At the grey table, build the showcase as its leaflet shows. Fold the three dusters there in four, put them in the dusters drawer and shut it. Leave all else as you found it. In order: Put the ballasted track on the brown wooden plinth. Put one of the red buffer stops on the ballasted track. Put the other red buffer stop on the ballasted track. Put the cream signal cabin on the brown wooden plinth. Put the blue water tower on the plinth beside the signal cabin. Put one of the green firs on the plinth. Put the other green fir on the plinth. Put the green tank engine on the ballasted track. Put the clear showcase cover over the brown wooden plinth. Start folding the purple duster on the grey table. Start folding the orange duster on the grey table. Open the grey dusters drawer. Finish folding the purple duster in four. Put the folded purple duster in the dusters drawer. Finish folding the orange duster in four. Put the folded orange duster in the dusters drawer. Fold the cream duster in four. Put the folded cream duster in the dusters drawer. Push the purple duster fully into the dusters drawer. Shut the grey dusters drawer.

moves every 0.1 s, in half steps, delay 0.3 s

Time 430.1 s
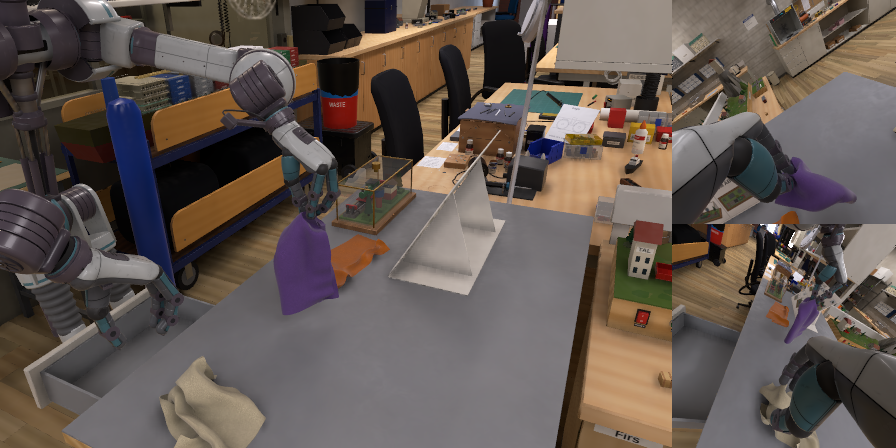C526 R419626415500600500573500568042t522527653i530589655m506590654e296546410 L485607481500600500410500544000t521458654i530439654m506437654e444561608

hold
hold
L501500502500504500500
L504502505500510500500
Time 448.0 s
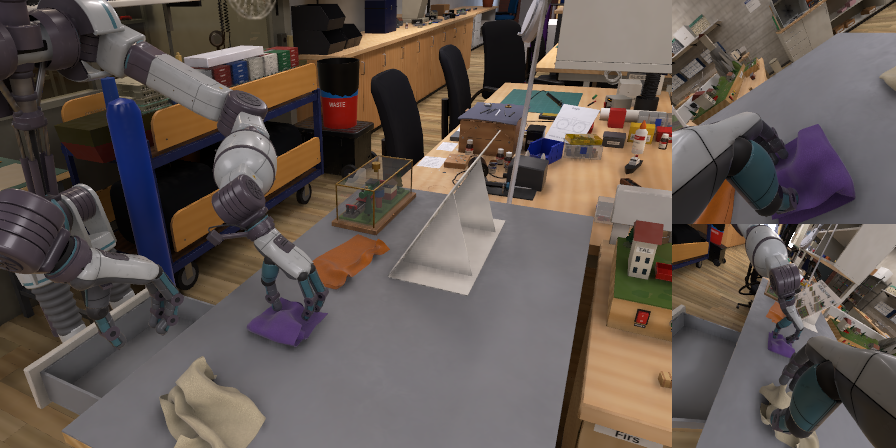C526 R419626415500600500573500568042t522527653i530589655m506590654e296545410 L472661477500600500407499537050t521477653i530407654m506407654e433589601

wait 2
Lt500504500i500496501m500496500
Lt500508500i500491501m500491500
L500504500t500513500i500486500m500486500
Lt500509500i500486500m500487500
Lt500504500i500490499m500491500
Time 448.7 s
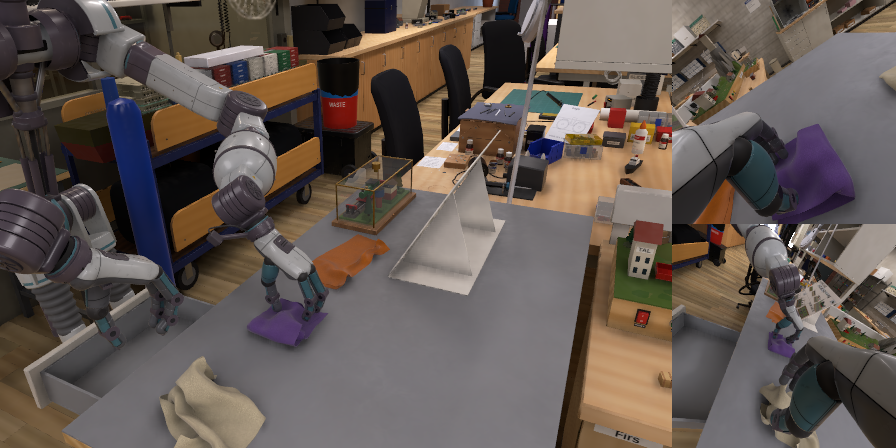C526 R419626415500600500573500568042t522527653i530589655m506590654e296545410 L472661477500600500407500537056t521481653i530404655m506403654e432589601

Lm500495500
Lm500498500
Lt500495500i500501500
Lt501491499i500505500m500503500
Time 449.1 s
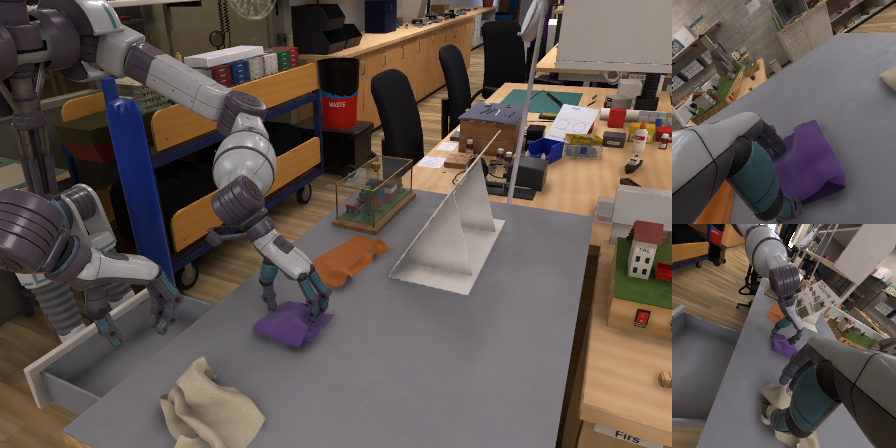C526 R419626415500600500573500568042t522527653i530589655m506590654e296545410 L472662477500600500407500537077t521489653i530391654m506391654e432589601

Lt501486499i500509501m500505500
Lt501487499i500510500m500506500
Lt500493500m500505500
Lm500505500
Lt499500500i500503500m500504500
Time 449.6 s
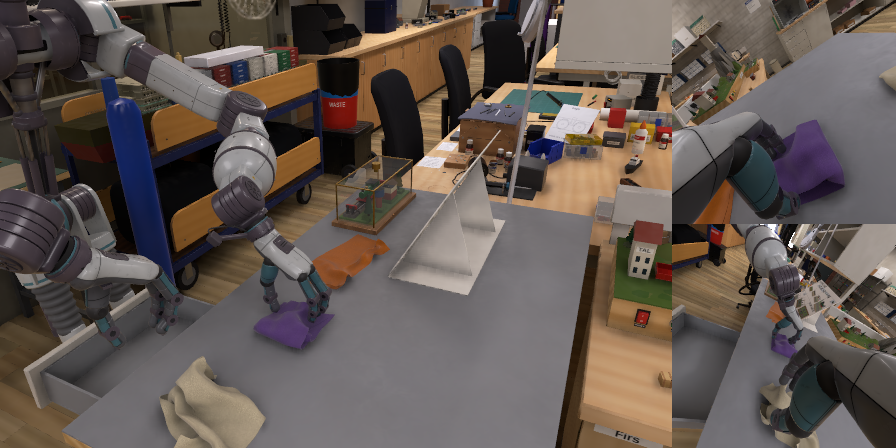C526 R419626415500600500573500568042t522527653i530589655m506590654e296545410 L472662477500600500407500537063t522478653i530396655m506394654e432589601

Lt499501500
L500498500500500500500t499502500m500502500
L500494500
L500488500t500502500
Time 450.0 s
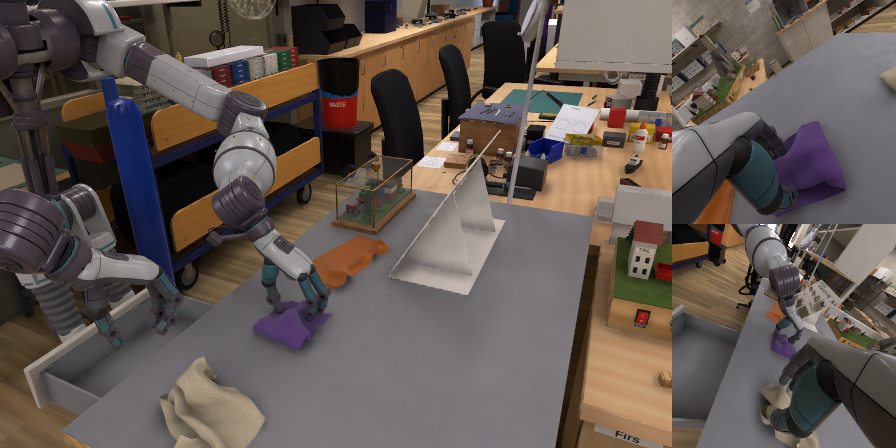C526 R419626415500600500573500568042t522527653i530589655m506590654e296545410 L472662477500600500407500537053t522474653i530401654m506399654e432589601

L500478500
L500472500t500506500m500502500
L501468502t500509500i500497500m500499500
L500472500t500511500i500494500m500495500
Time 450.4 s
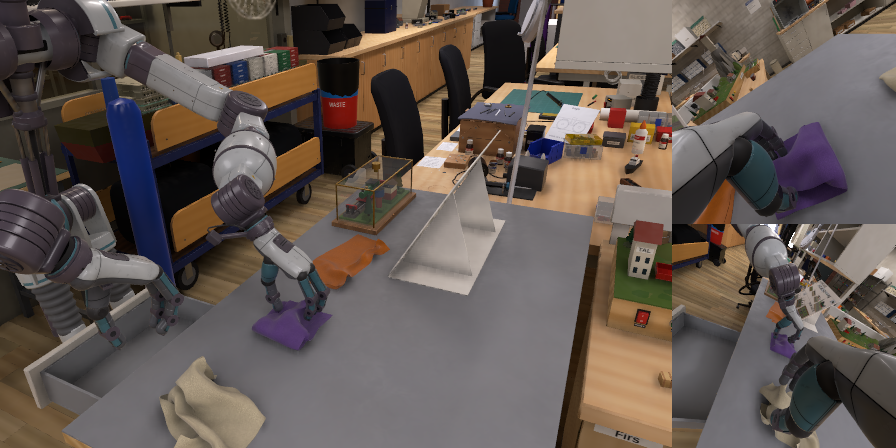C526 R420626415500600500573500568042t522527653i530589655m506590654e296545410 L472660477500600500407500537054t521476653i530402654m506400654e433588601

L500482500
hold
L500502500
L500500500t500496500i500502500m500502500
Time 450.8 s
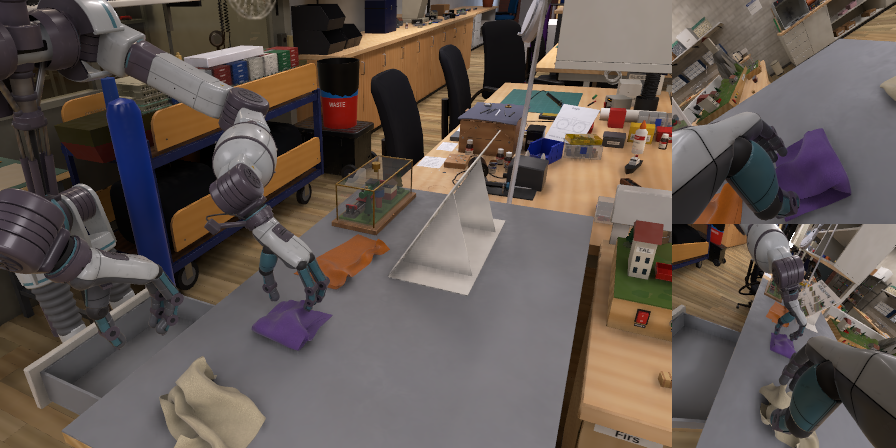C526 R419626415500600500573500568042t522527653i530589655m506590654e296545410 L472654477500600500407500537069t521486653i530397654m506397654e434586602

L502500499i500504500m500505500
L504500500500502500500t500494500i500503500m500501500
L509502500500504500500t500499500i500501500m500501500
L512504501500506500500t500497500i500503500m500503500
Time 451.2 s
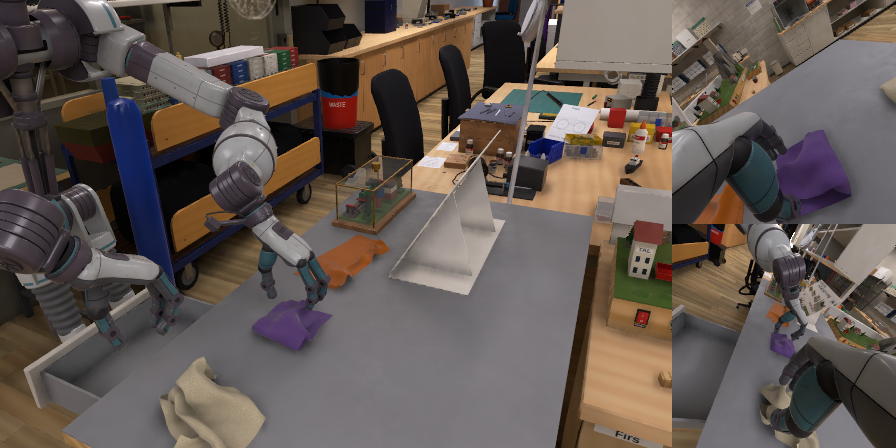C526 R420626415500600500573500568042t522527653i530589655m506590654e296545410 L472654477500600500407500537068t521486653i530397654m506397654e434586602

L509506500t500496500i500505500m500507500
L506510499m500505500
R500500500 L502512499500502500500t500496500i500505500m500505500
L500514500i500505500m500504500
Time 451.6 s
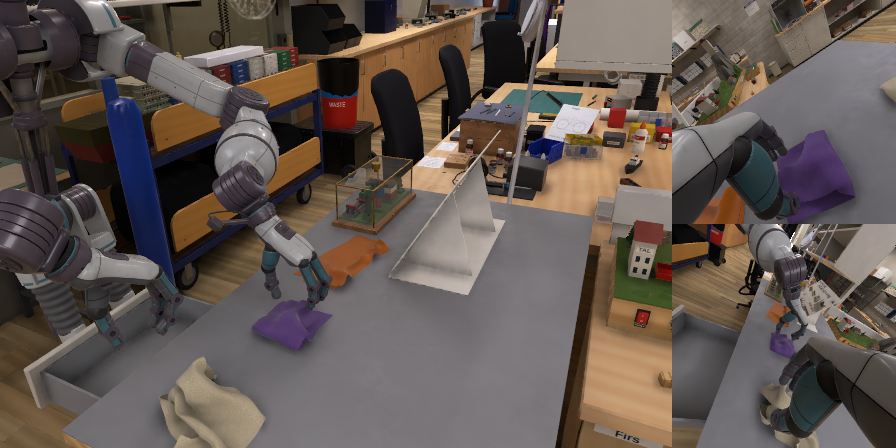C526 R419626415500600500573500568042t522527653i530589655m506590654e296545410 L474654477500600500408500539061t521482653i530401654m506400654e434586602

L500514500t500497500m500504500
L500516500t500500501i501500500m500499500
L500514500t500494500i500503500m500501500
L501514502t500499500i500501500
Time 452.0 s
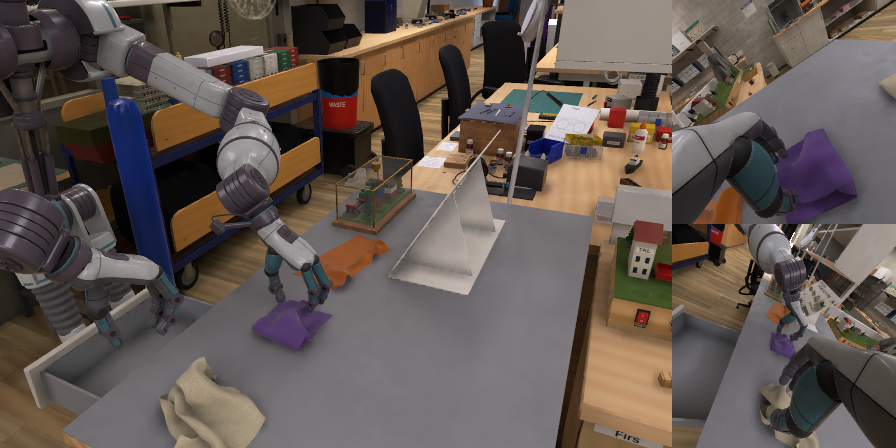C526 R419626415500600500573500568042t522527653i530589655m506590654e296545410 L475657477500600500409500540050t521478653i530407654m506407654e434587602

L500510500t500497500i500502500
L500510500t500501500i500499500
hold
hold
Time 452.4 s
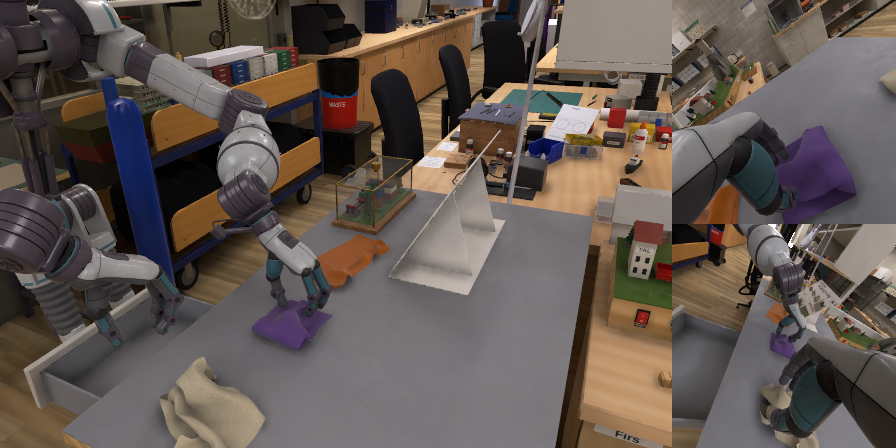C526 R420626415500600500573500568042t522527653i530589655m506590654e296545410 L475659477500600500408500540045t522475653i530409654m506408654e433589602

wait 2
L500504500
L500510500
L500512500
L500510500
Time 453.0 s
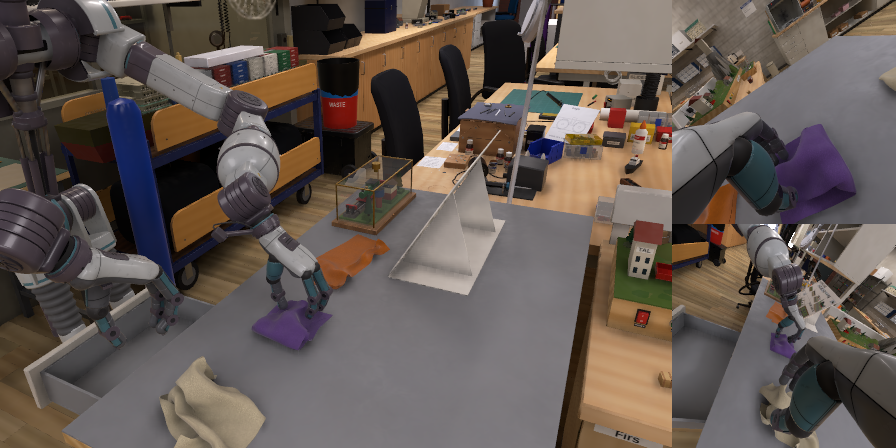C526 R419626415500600500573500568042t522527653i530589655m506590654e296545410 L475660477500600500408500540046t521475653i530409654m506408654e433589601

L500510500
hold
L501510502m500500501
hold
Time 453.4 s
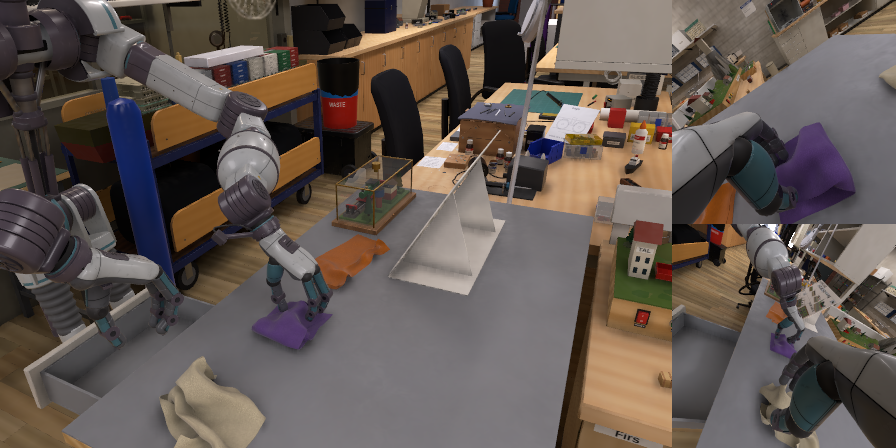C526 R419625415500600500573500568042t522527653i530589655m506590654e296545410 L475662477500600500408500540046t521476653i530409654m506409654e432590601

hold
Li500500501
hold
Lm500499501
hold
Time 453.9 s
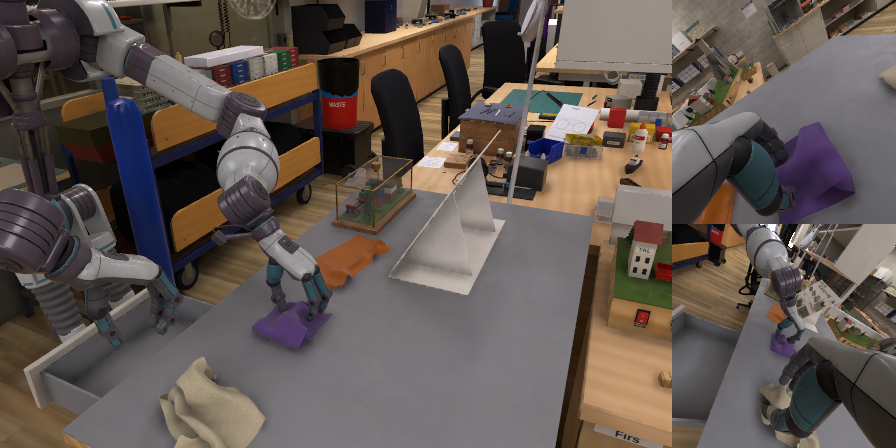C526 R419626415500600500573500568042t522527653i530589655m506590654e296546410 L475662477501600500409501540046t521476653i530409655m506409655e432590601

hold
Lt500497500i500505500m500504500
Lt500495500i500506500m500505500
L500508500i500506500m500506500
Lt500496500i500507500m500505500
L499510503t500496500i500507500m500505500
L499510503t500496500i500507499m500505500
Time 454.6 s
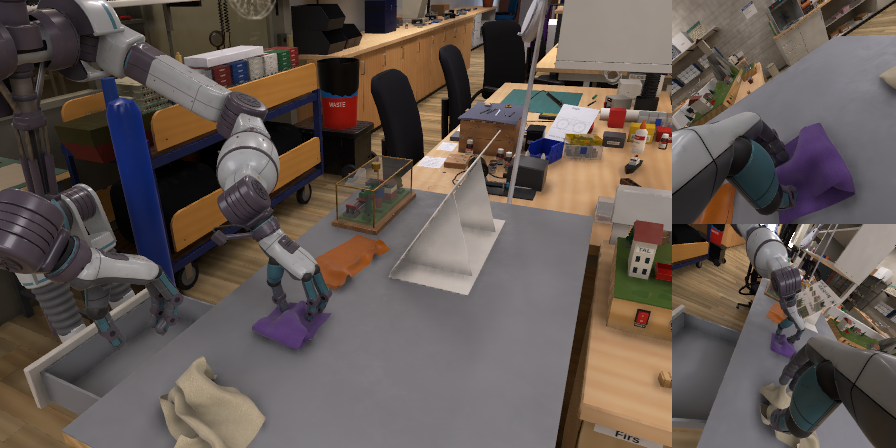C526 R419626415500600500573500568042t522527653i530589655m506590654e296546410 L475662477501600500408501540039t521472653i530413655m506413655e432590601

Lt500496500m500505500
L499508503t500496500i500502499m500505500
L499508503t500495500m500505500
Lt500495500m500505500
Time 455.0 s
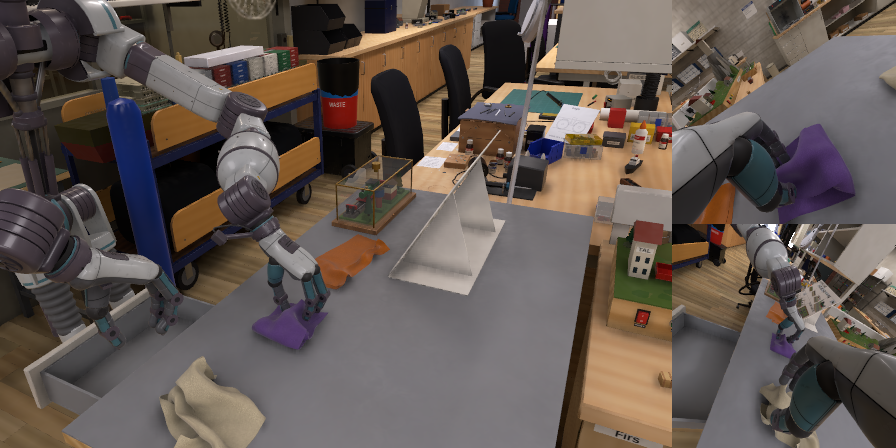C526 R419626415500600500573500568042t522527653i530589655m506590654e296545410 L475662477501600500408501540030t521469653i530418655m506419655e432590601

L501510502t500494500i501500500m500506500
Lt500494500m500506500
Lt500493499i500499500m500506499
Lt500493499m500500499
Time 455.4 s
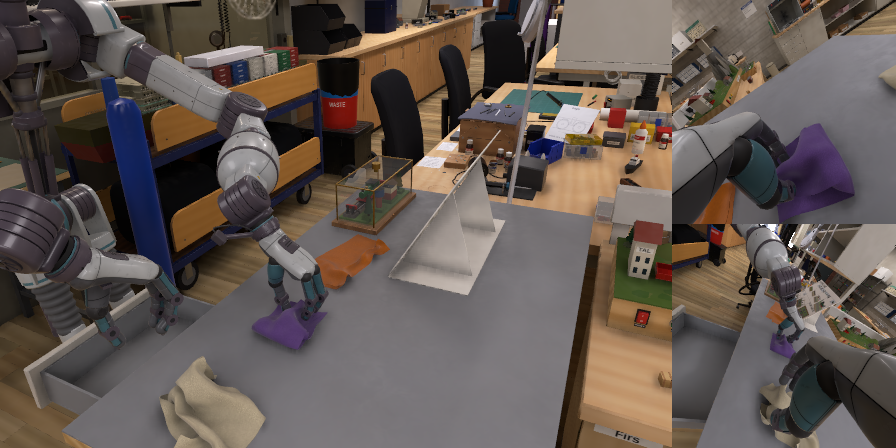C526 R419626415500600500573500568042t522527653i530589655m506590654e296545410 L475662477501600500409501540024t521466654i530418654m506424655e432590601

Lt500493499
hold
Lt500496499i500501500m500502500
Lt501491497i500506499m500504499
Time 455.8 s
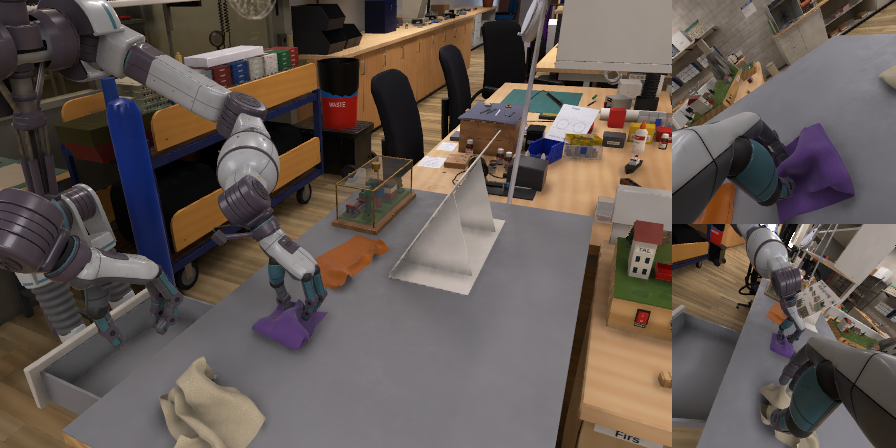C526 R419626415500600500573500568042t522527653i530589655m506590654e296545410 L475662477500600500409500540019t521461654i530418654m506425654e432590601

Lt502485495i500510498m500506498
Lt502485495i500510497m500506498
hold
L498510501
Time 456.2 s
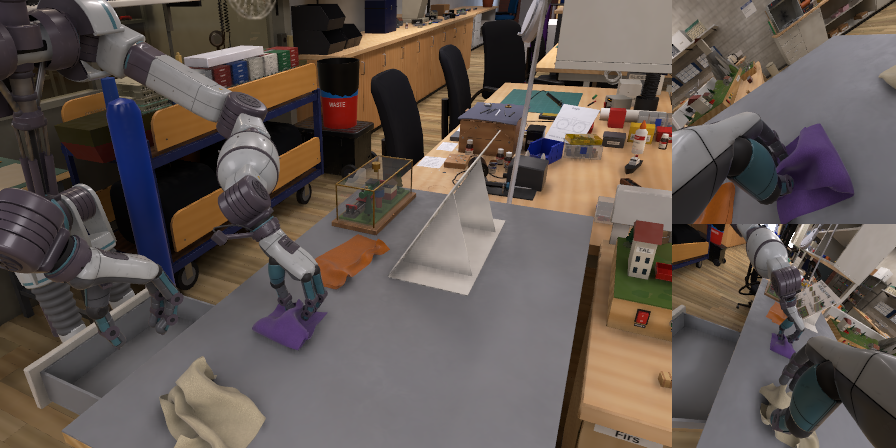C526 R419626415500600500573500568042t522527653i530589655m506590654e296545410 L475662477500600500409500540008t522453651i530421654m506428653e432590601

Li500504499
Lm500504499
hold
Lt500492497
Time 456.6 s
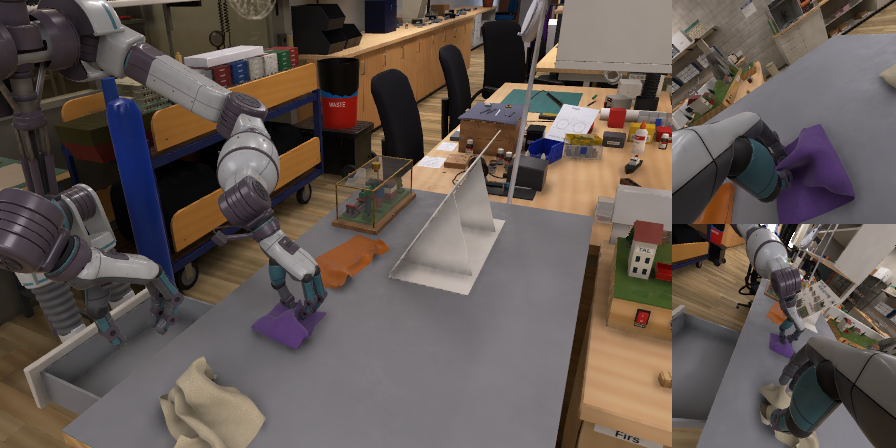C526 R419625415500600500573500568042t522527653i530589655m506590654e296545410 L475662477501600500409501540002t523450650i530425652m506429653e432590601

Li500505499
L500500500
hold
L499496503m501505499
L499488503
L500480500
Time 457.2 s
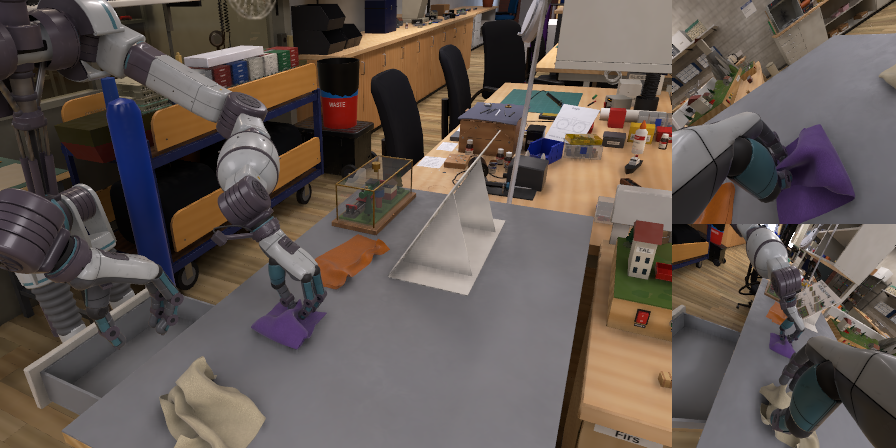C526 R419626415500600500573500568042t522527653i530589655m506590654e296546410 L475662477500600500408500540002t522450650i530426653m505429653e432590601

L499476498t501491497
L499474498i500505499
L497476499m500505498
L499476498
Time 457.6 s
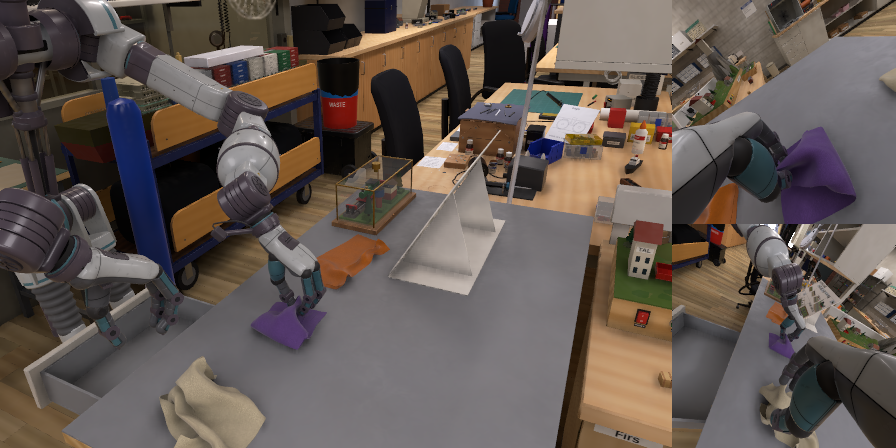C526 R420625415500600500573499568042t522527653i530589655m506590654e296545410 L475658477500600500408500540001t523450650i530426653m506430654e433589602

L499478498
L499482498t500490497
L497486499
L499492498m500505498
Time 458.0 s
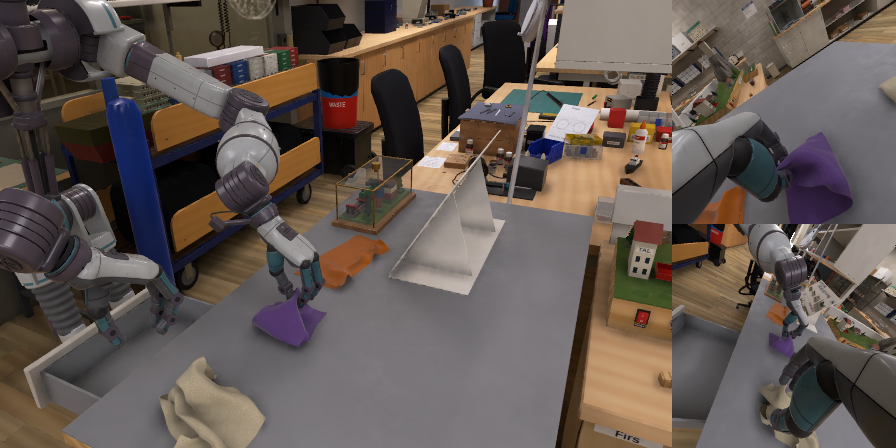C526 R420625415500600500573499568042t522527653i530589655m506590654e296545410 L475652477500600500408500540001t523450651i530426653m506430654e434587602

L499496498i500506498m500506498
hold
hold
hold
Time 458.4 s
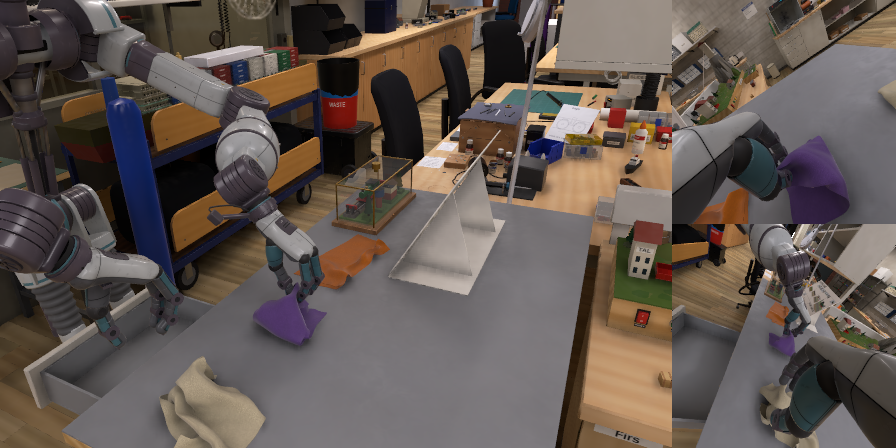C526 R420625415500600500573500568042t522527653i530589655m506590654e296545410 L474651476500600500408500540001t523449651i530426653m506430654e434586602

L498494496t500489496e504490498
L495486494
L489474487500502500500
L486472485500504500500
L484464481500504500500
L484460481501504502500
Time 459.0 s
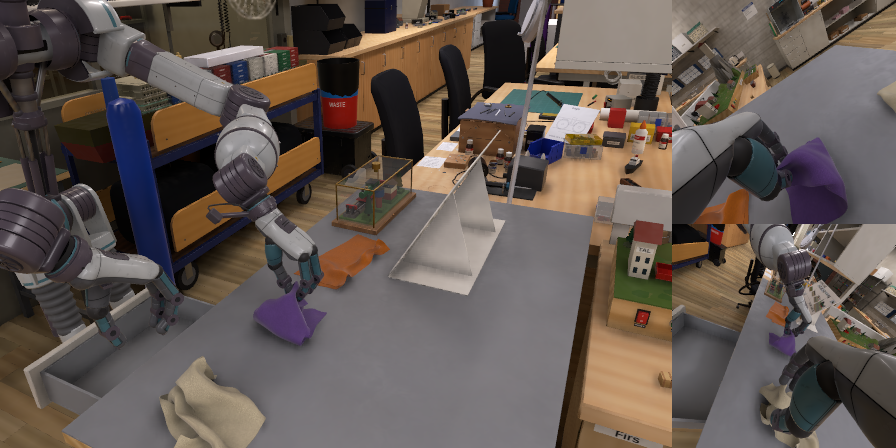C526 R420625415500600500573500568042t522527653i530589655m506590654e296545410 L474648475500600500408500540001t523449651i530426653m506430654e435584601

L484460481499504503500
L485460483500504500500
L483460484500506500500e506478490
L481458483500508500500e509476491
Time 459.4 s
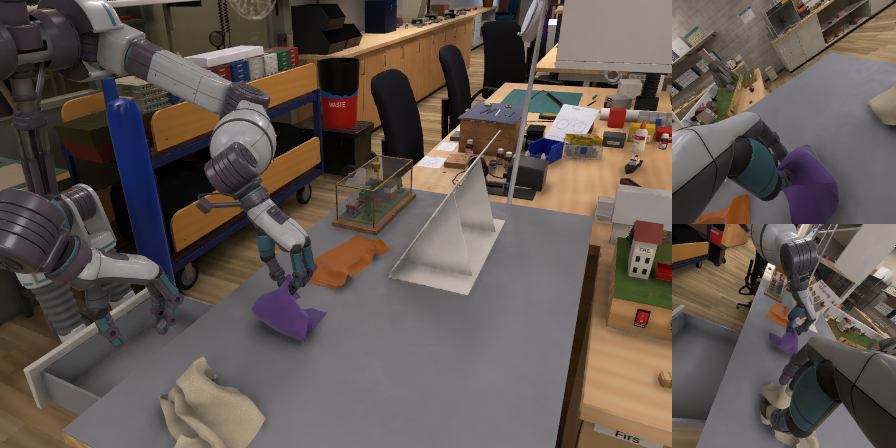C526 R420626415500600500573500568042t522527653i530589655m506590654e296545410 L471641471500600500410500543001t523449651i530426653m506430654e436582598

L482458482500510500500e507478492
L481462483500510500500e505482493
L481458484500510500500
L482456486500510500500
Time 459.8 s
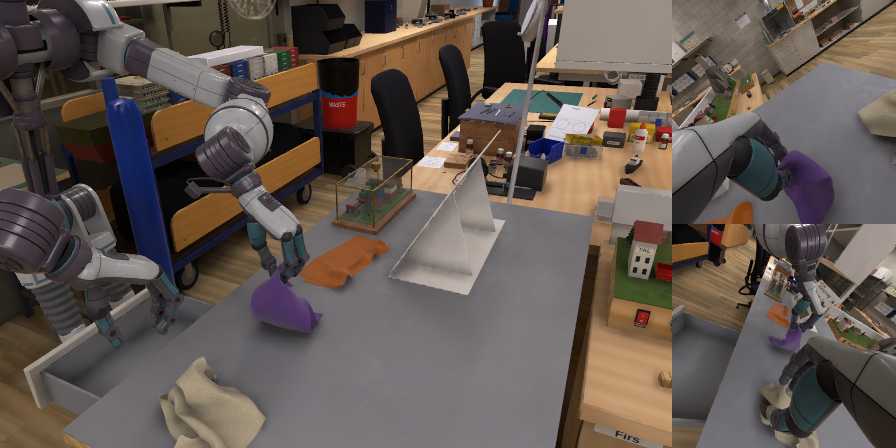C526 R419626415500600500573500568042t522527653i530589655m506590654e296545410 L467632468500600500412500548001t523449651i530426653m506430654e437577597

L481460487501510502500
L479462488501512502500
L479460488500512500500
L477460489498512501500
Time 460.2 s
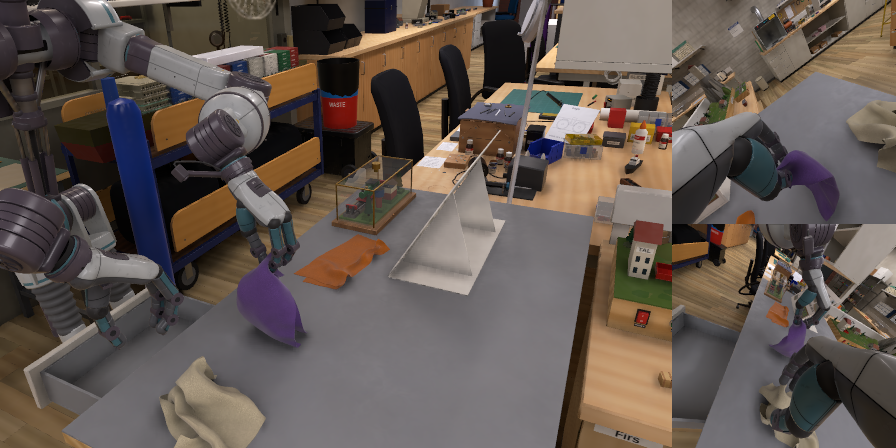C526 R419626415500600500573500568042t522527653i530589655m506590654e296545410 L463623464500600500416500554001t523449651i530426653m506430654e438574595

L475460490498514501500
L474462492500518500500e507478501
L474466492501518502500e507476501
L475470494501518502500
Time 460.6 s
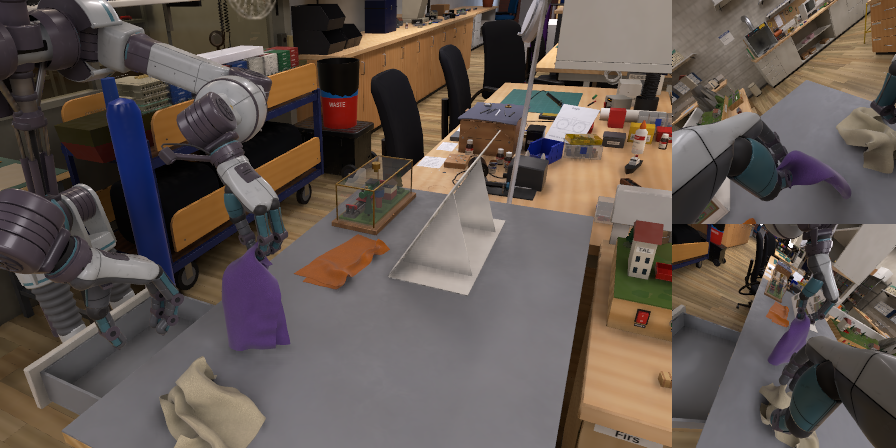C526 R420626415500600500573500568042t522527653i530589655m506590654e296545410 L459616462500600500420500561001t523449651i530426653m506430654e439571594

L480476494500514500500
L485482496500510500500
L490490498
hold
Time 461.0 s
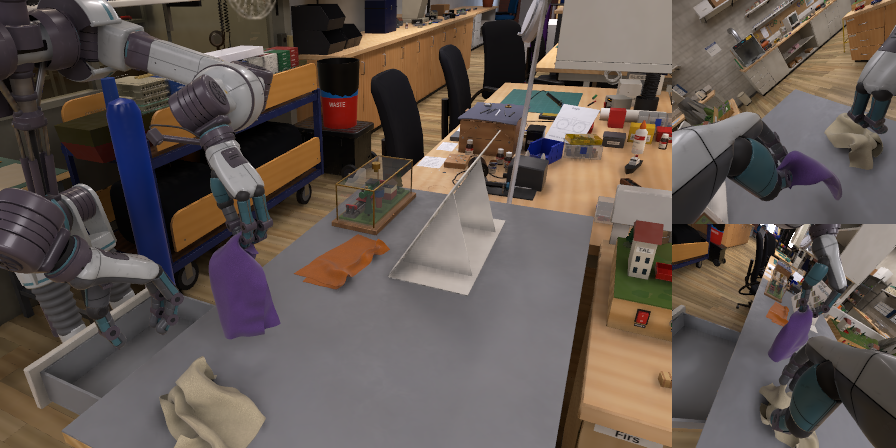C526 R419626415500600500573500568042t522527653i530589655m506590654e296545410 L453609461500600500429500570001t523449651i530426653m506430654e440567595

hold
L502500499500502500500
hold
hold
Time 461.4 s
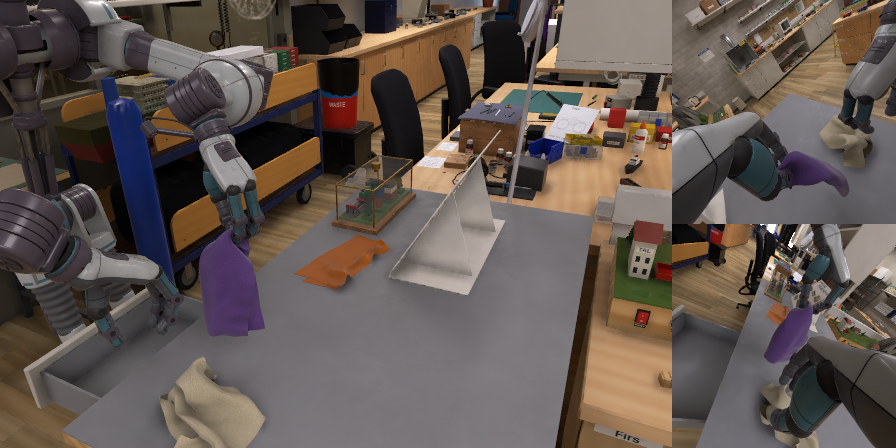C526 R419626415500600500573500568042t522527653i530589655m506590654e296545410 L452607461500600500431500572001t523449651i530426653m506430654e440566595

hold
hold
hold
hold
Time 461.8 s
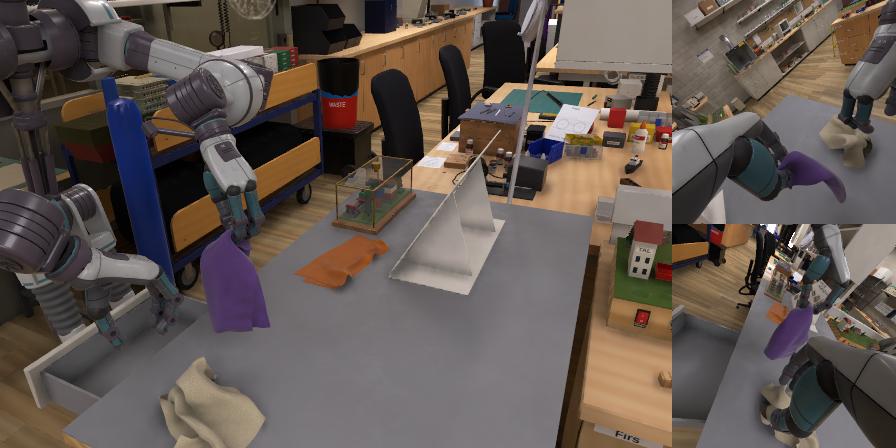C526 R419626415500600500573500568042t522527653i530589655m506590654e296545410 L452607460500600500431500573001t523449651i530426653m506430654e440566595

hold
hold
hold
hold
